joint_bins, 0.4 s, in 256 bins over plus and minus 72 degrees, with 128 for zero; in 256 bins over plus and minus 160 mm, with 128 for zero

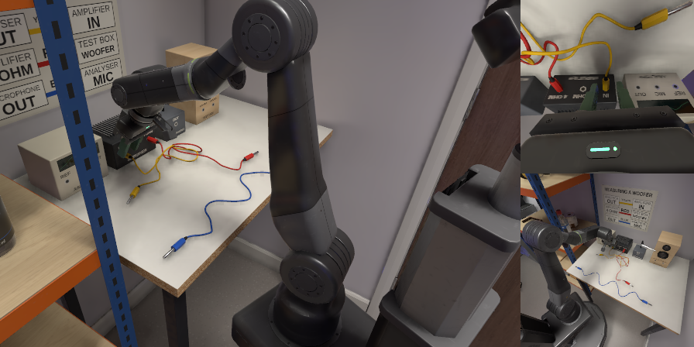R joints -20 25 86 3 41 -6, 607 135 71, 43 19 -88, -41 91 0, 33. Torso joints 307. Camera -209 439 573, 59 -57 -56, -66 -75 7

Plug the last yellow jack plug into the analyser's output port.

134 125 126 148 139 83 78 128
